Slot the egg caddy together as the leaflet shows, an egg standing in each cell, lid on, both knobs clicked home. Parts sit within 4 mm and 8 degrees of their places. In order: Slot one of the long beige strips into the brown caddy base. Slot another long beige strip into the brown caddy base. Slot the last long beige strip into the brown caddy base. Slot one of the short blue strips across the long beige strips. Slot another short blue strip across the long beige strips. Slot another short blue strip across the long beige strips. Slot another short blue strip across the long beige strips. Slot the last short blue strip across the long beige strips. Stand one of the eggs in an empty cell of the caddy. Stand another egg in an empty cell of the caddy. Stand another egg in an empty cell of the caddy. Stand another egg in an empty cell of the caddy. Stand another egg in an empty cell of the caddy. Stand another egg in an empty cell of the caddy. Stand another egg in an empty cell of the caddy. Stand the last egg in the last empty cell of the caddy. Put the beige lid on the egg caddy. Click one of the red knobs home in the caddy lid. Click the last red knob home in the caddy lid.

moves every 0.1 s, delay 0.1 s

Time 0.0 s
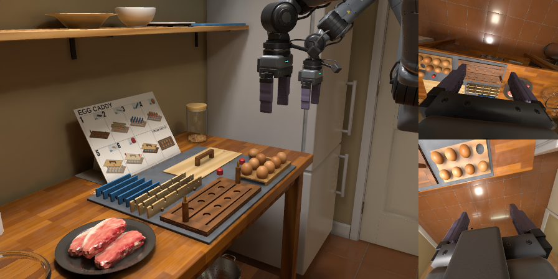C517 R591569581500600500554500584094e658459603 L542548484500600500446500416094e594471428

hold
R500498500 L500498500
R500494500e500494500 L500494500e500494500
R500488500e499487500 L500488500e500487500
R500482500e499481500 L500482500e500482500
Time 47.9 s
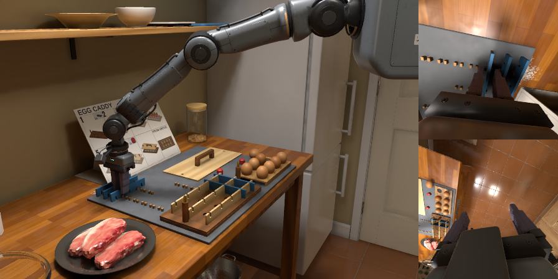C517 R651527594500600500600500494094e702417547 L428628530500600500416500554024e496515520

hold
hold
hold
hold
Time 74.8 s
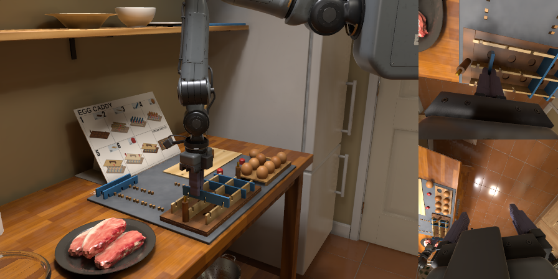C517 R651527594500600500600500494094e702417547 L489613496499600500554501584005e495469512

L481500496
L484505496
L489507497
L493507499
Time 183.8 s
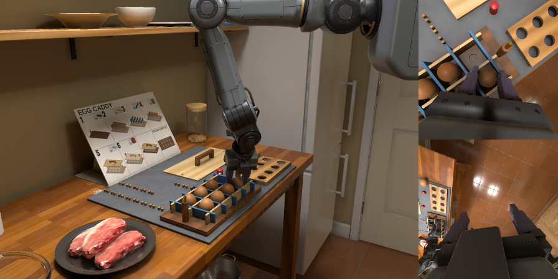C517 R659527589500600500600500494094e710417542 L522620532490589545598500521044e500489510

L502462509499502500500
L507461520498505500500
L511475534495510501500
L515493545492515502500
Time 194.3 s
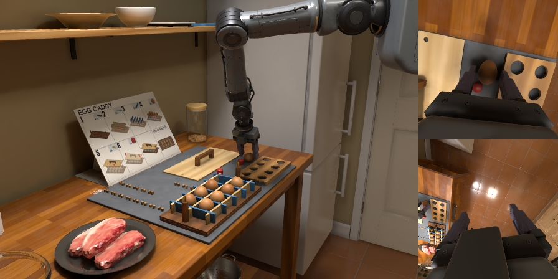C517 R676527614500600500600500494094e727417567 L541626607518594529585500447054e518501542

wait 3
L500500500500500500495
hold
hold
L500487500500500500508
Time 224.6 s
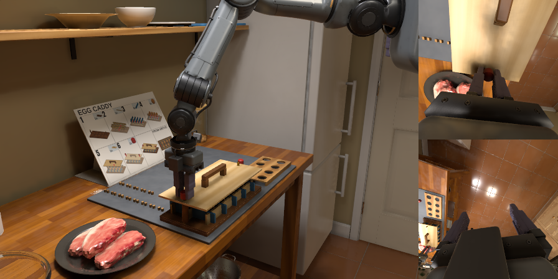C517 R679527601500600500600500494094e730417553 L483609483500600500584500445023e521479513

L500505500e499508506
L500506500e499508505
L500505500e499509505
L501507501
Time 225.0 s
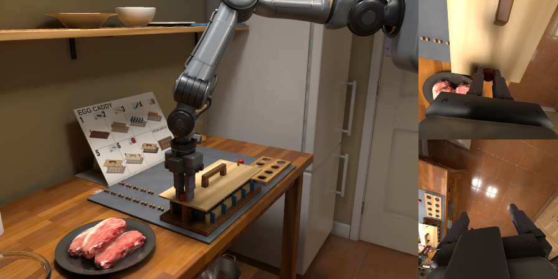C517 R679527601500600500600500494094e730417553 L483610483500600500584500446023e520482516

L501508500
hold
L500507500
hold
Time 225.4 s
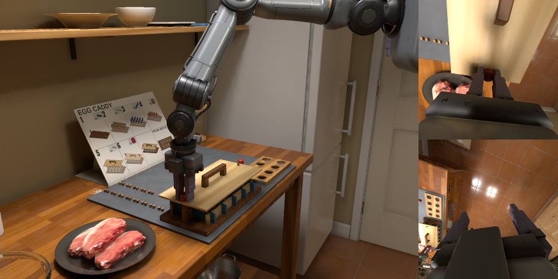C517 R679527601500600500600500494094e730417553 L483611483500600500584500445023e520483516

hold
L501503500500500500509
L501499500
L500497500e500499502
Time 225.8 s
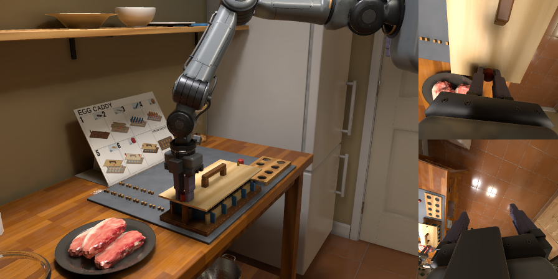C517 R679527601500600500600500494094e730417553 L483611483500600500584500445023e520483516

L500495500500500500500e500499505
L500494500e500496501
L500494500e501493501
L499495500
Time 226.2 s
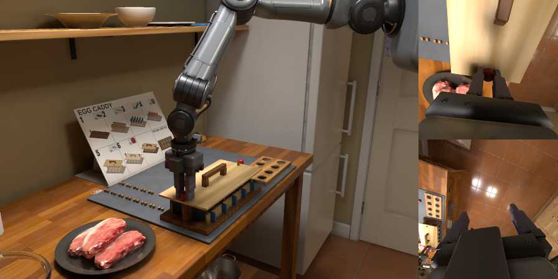C517 R679527601500600500600500494094e730417553 L484610483500600500584500445024e520482517

L499496500500500500509
hold
hold
hold
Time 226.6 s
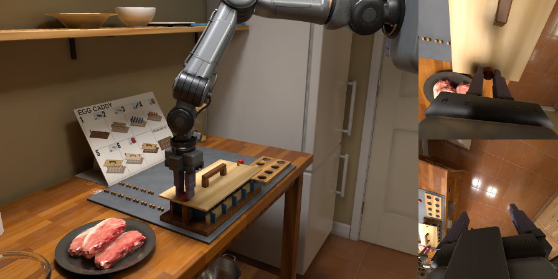C517 R679527601500600500600500494094e730417553 L484609483500600500584500445024e520482517

hold
L499500500500500501512
hold
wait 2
L502494503
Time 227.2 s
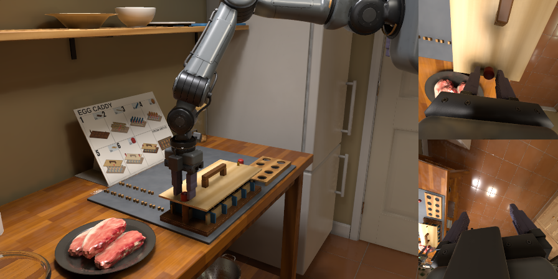C517 R679527601500600500600500494094e730418553 L483609483499600500584501445036e520481517

L505483509
L508478521500500500510
L514481535
L519488546
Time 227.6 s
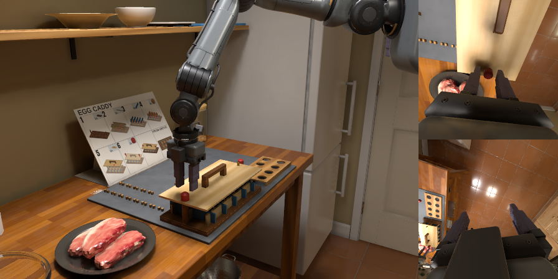C517 R679527601500600500600500494094e730418553 L485603488499600500584501445036e522472518

L520494550
L521499551
L521501550e504487504
L521501550
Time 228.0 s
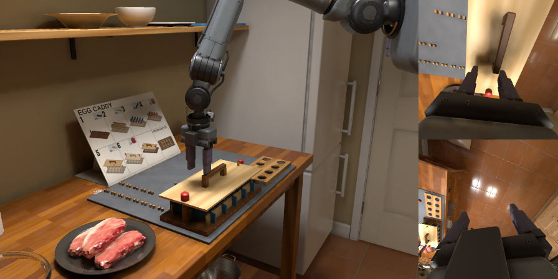C517 R679527601500600500600500494094e730417553 L495600511499600500584501445046e526459522

L520501551
L521502550
L521502550
L521502550
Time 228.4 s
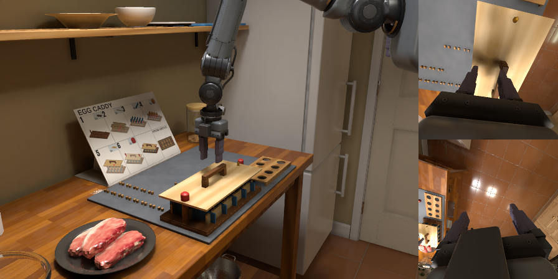C517 R679527601500600500600500494094e730417553 L504600534500600500584500445046e526458525

L521501550
L521501550
L521501551
L521502551
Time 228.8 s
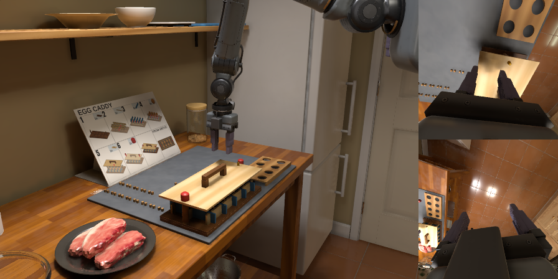C517 R679527601500600500600500494094e730417553 L513601556500600500584500445046e525463527

L520502551
L521503550
L521504550
L520509549
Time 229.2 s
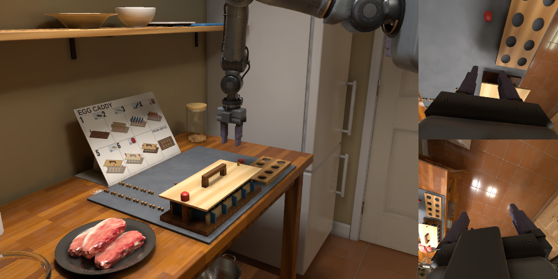C517 R679527601500600500600500494094e730417553 L522602578500600500584500445046e522478530

L518516546
L515524537e507585503
L512530527e513566510
L509531520
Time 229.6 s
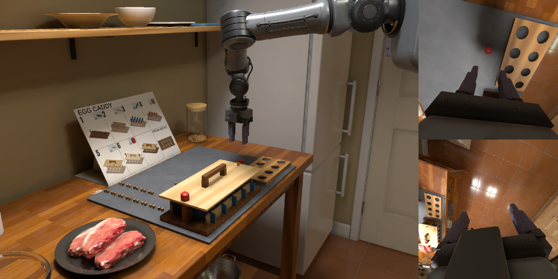C517 R679527601500600500600500494094e730417553 L530610596500600500584500446046e524512532

L505530510
L502525505
L500519503
L500512501
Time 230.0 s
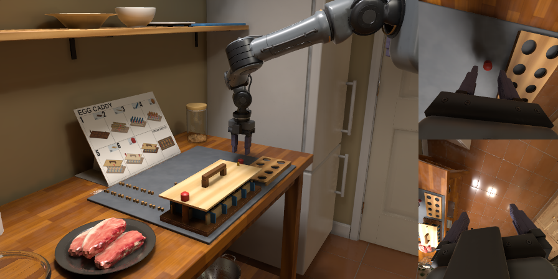C517 R679527601500600500600500494094e730417553 L532622601500600500584500445046e528522535

hold
hold
hold
hold
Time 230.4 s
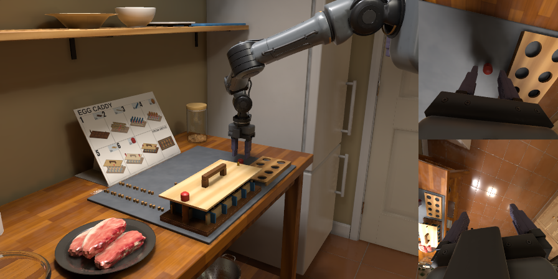C517 R679527601500600500600500494094e730417553 L532624601500600500584500445046e528523535

hold
L499499501
hold
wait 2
L500507500
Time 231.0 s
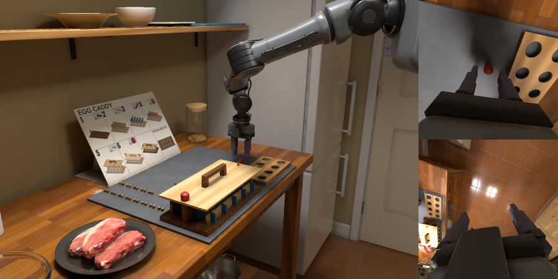C517 R679527601500600500600500494094e730417553 L531624601500600500584500445046e528523535

L500514500
L501516499
L500513499500500500460
L500508500500500500460
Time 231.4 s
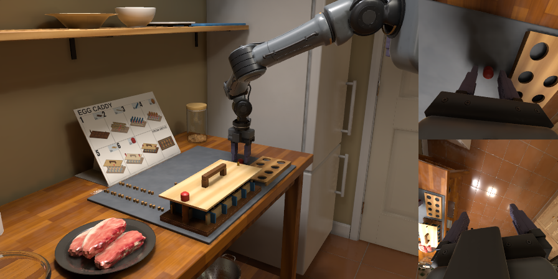C517 R679527601500600500600500494094e730417553 L531629601500600500584500445046e529525536

L500505501500500500460
L500502500
hold
hold
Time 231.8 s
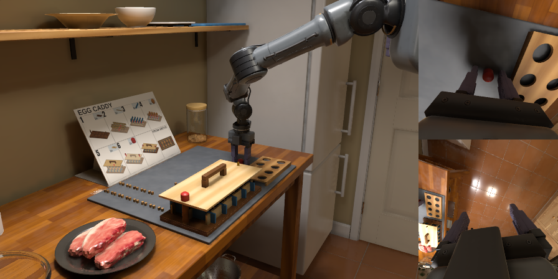C517 R679527601500600500600500494094e730417553 L532631601500600500584500445046e530527536

hold
L500500500500500500466
hold
hold
L500488500
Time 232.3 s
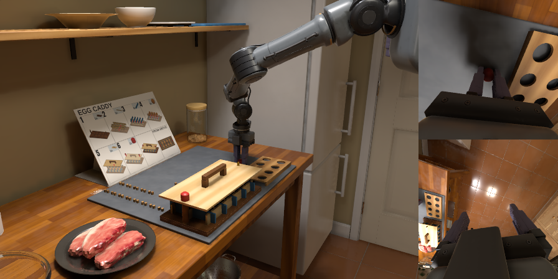C517 R679527601500600500600500494094e730417553 L532631601500600500584500445023e530527536

L499475498
L494467489
L490467477
L484473467
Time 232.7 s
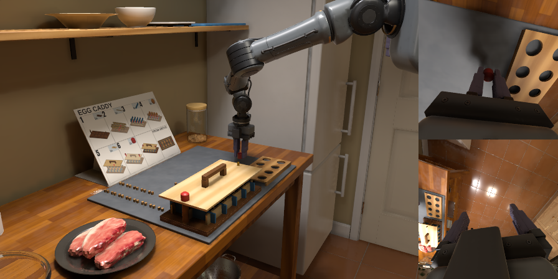C517 R679527601500600500600500494094e730417553 L530620597499600500584501445023e524514531

L482480460
L483484456
L484486455
L484487454
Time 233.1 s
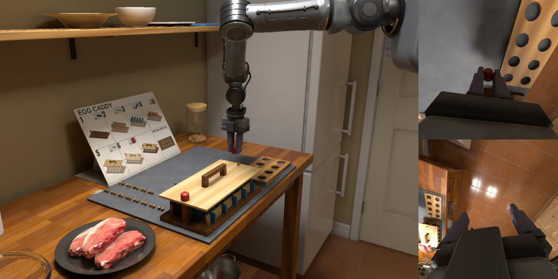C517 R679527601500600500600500494094e730417553 L523612582499600500584501445023e521490530

L485488452
L488489453
L493489456
L504488464
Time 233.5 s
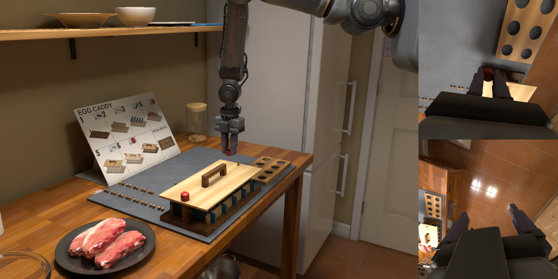C517 R679527601500600500600500494094e730417553 L517607562500600500584500445023e524468532

L514488473
L519493481
L517498486
L511505492
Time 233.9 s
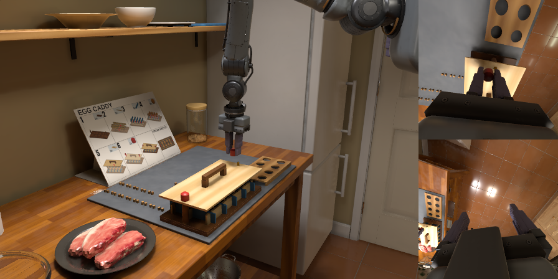C517 R679527601500600500600500494094e730417553 L522602549500600500584500445023e527459532

L504510497
L501508500
hold
hold
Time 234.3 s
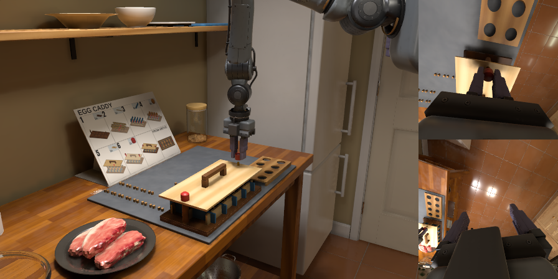C517 R679527601500600500600500494094e730417553 L525605547500600500584500445023e526461531

L500500500
hold
L500503500
L500507500
L501507500
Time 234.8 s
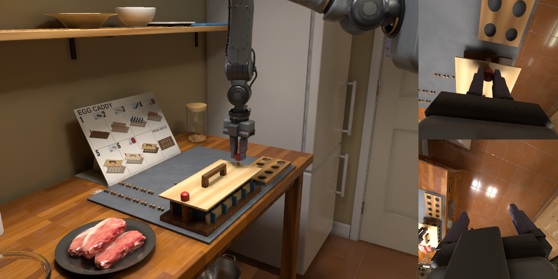C517 R679527601500600500600500494094e730417553 L525606547500600500584500445023e526462531

L500505500
L499505500
L500505500
hold
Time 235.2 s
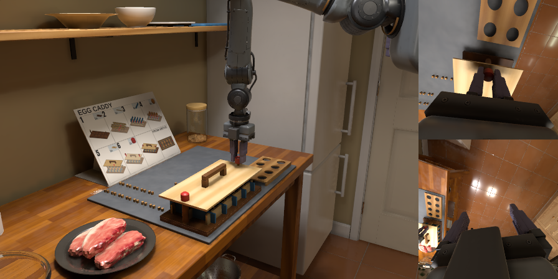C517 R679527601500600500600500494094e730417553 L525609547500600500584500445023e525465531

hold
L500500500
hold
L500501500
L500502500
L500504500
L500505500
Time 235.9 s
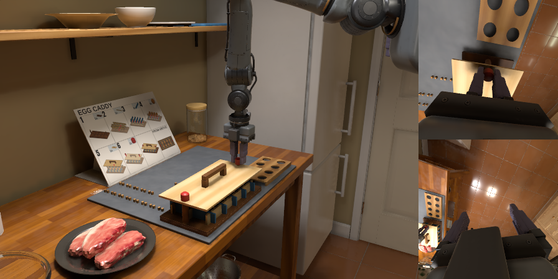C517 R679527601500600500600500494094e730417553 L525610547500600500584500445023e525466531

L500506500
L500507500
L500508500
hold
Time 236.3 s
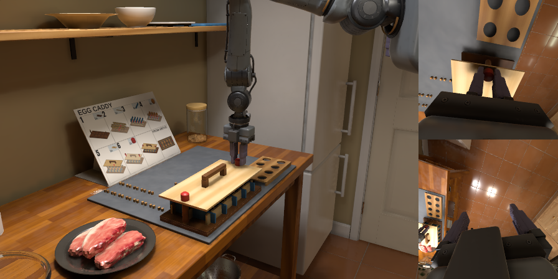C517 R679527601500600500600500494094e730417553 L525611547500600500584500445023e524467531

hold
hold
L500503500501500500509
L500499500
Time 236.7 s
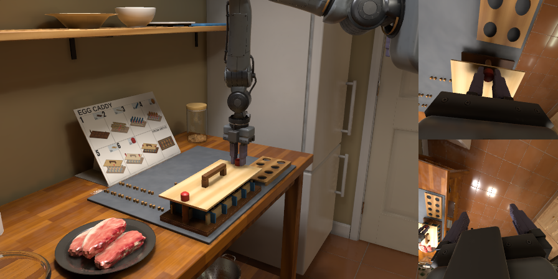C517 R679527601500600500600500494094e730417553 L525611547500600500584500445023e524467531

L500497500
L500495500
L500494500500500500509
L500495500
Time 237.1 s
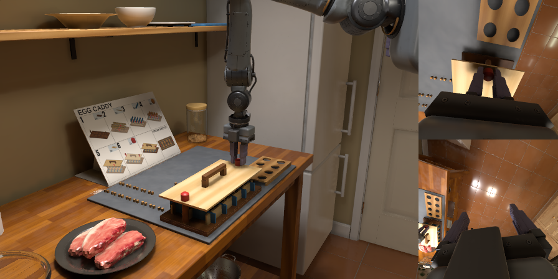C517 R679527601500600500600500494094e730417553 L525610547500600501584500446024e525466531

hold
hold
hold
L500499500500500500512
hold
